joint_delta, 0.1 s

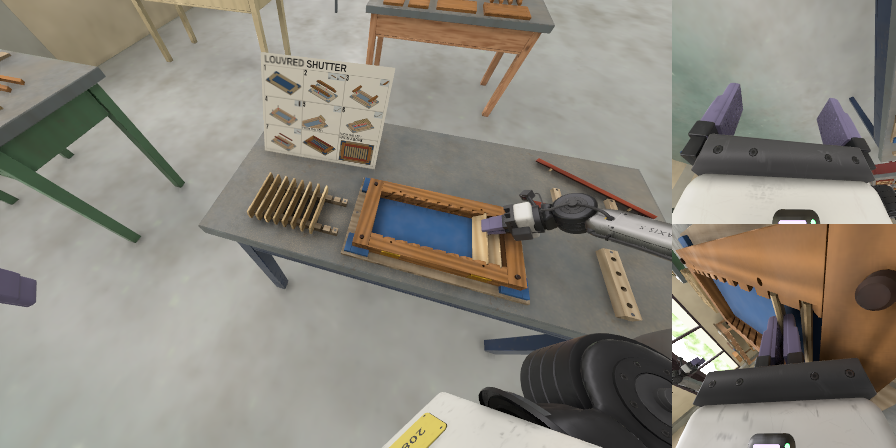R joints 80 119 -113 110 -41 40 3, 243 -568 34, 54 46 -71, -54 -46 -71, 5. L joints 117 56 -103 102 107 -97 45, 501 323 290, 0 0 -100, 0 -100 0, 94. Torso joints 308. Base. Head -33 60. Camera 216 -36 589, 42 -27 -87, -55 -84 0

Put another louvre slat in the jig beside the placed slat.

R500500500500500500500515 B500500500
